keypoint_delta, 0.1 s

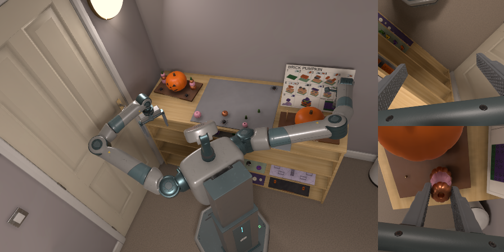R 640 1442 1126, 0 100 0, 60 0 80, 36. L -468 1288 1063, 0 100 0, -87 0 -49, 128. Base. Camera 1581, -16 76 63, 98 20 0

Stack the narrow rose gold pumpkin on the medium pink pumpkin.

R500521500505501509494501493 L500500500500500500500500500 B500500500
